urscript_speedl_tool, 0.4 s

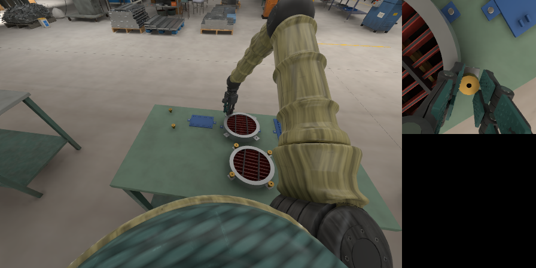R 196 703 825, -1 100 0, -48 0 88, 24. Base. Camera 777, 0 76 65, 100 0 0

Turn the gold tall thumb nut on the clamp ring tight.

speedl(in_tool([0.000, 0.000, 0.001, -0.02, 0.01, 1.86]), a=5)
rq_move(255)
set_base([0.000, 0.000, 0.000])
